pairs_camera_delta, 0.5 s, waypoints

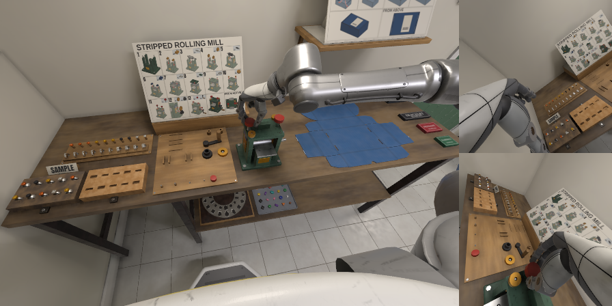R 69 -109 598, 0 62 78, -80 -47 38, 26, tips 15 29 134, 26 71 135, 7 70 135, -11 45 62. L -569 -77 255, 0 62 78, 16 77 -62, 104, tips 9 10 133, 25 -112 135, 6 -113 135, -11 -113 131. Base. Head -9 51. Camera 598, 0 -62 -78

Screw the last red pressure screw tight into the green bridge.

R: position x=+0 y=+0 z=+0 rotation rx=-0.1 ry=-9.2 rz=-12.2 grip=+2 thumb thumb_x=+0 thumb_y=-1 thumb_z=+0 index index_x=+0 index_y=+1 index_z=+0 middle middle_x=+0 middle_y=+1 middle_z=+0 ring ring_x=+0 ring_y=+0 ring_z=+1 | L: position x=-1 y=+0 z=+0 rotation rx=+0.1 ry=-0.2 rz=+0.2 | base forward=+0 left=+0 turn_left=+0.0 | head pan=+0.3 tilt=-0.2
